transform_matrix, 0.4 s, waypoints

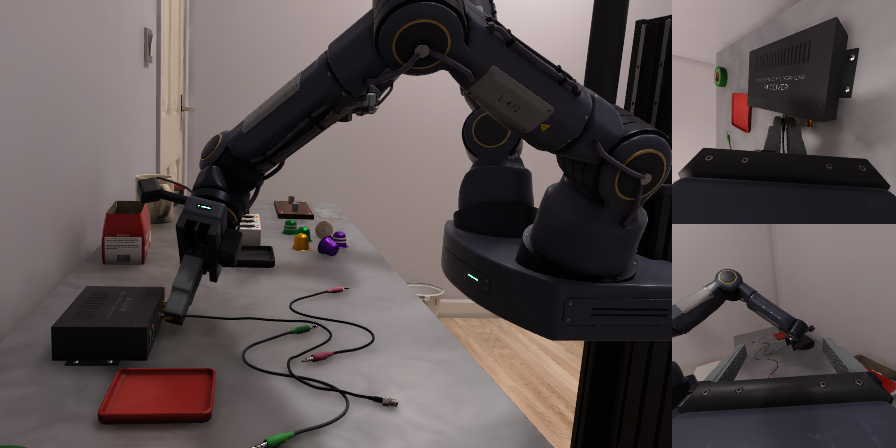R 398 -121 1074, 40 91 -7, 92 -40 1, 110. L 607 267 825, 25 68 -69, 0 -71 -70, 7. Camera 538 958 1058, -15 -97 -18, -99 14 6
right matrix: 0.024 0.915 0.403 0.398 0.066 -0.403 0.913 -0.121 0.998 0.005 -0.070 1.074; gripper: 0.110
left matrix: 0.967 -0.001 0.254 0.607 -0.180 -0.710 0.681 0.267 0.179 -0.704 -0.687 0.825; gripper: 0.007

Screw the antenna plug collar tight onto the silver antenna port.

right matrix: 0.022 0.915 0.402 0.397 0.067 -0.403 0.913 -0.120 0.998 0.007 -0.070 1.074
left matrix: 0.965 -0.004 0.260 0.608 -0.216 -0.572 0.791 0.266 0.146 -0.820 -0.553 0.825; gripper: 0.000
